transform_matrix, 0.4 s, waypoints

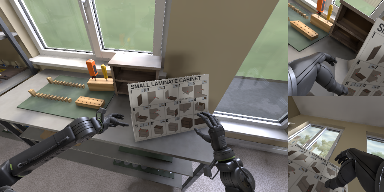R 466 -137 931, 79 54 -28, 32 3 95, 60, tips 13 3 105, 18 75 106, 3 76 105, -11 75 103, -23 76 91. L 461 185 861, 36 -80 -48, -73 -57 39, 70, tips 13 2 104, 20 -80 105, 5 -80 105, -8 -34 56, -18 -33 49. Base. Head 12 42. Camera 133 18 1342, 73 15 -67, 21 -98 0
right matrix: -0.523 0.323 0.789 0.466 0.838 0.027 0.545 -0.137 0.154 0.946 -0.285 0.931; gripper: 0.060; thumb: 0.013 0.003 0.105; index: 0.018 0.075 0.106; middle: 0.003 0.076 0.105; ring: -0.011 0.075 0.103; little: -0.023 0.076 0.091
left matrix: 0.584 -0.726 0.363 0.461 -0.209 -0.567 -0.797 0.185 0.784 0.390 -0.483 0.861; gripper: 0.070; thumb: 0.013 0.002 0.104; index: 0.020 -0.080 0.105; middle: 0.005 -0.080 0.105; ring: -0.008 -0.034 0.056; little: -0.018 -0.033 0.049
base: 0.000 0.000 0.000
head: 0.208 0.733

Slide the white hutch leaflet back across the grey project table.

right matrix: -0.521 0.324 0.790 0.466 0.840 0.028 0.542 -0.138 0.153 0.945 -0.287 0.930; gripper: 0.061; index: 0.018 0.076 0.106; ring: -0.011 0.075 0.102; little: -0.023 0.077 0.091
left matrix: 0.582 -0.729 0.359 0.471 -0.214 -0.564 -0.798 0.240 0.784 0.387 -0.485 0.911; index: 0.020 -0.081 0.105; middle: 0.006 -0.081 0.105
base: 0.000 -0.001 0.000
head: 0.206 0.733
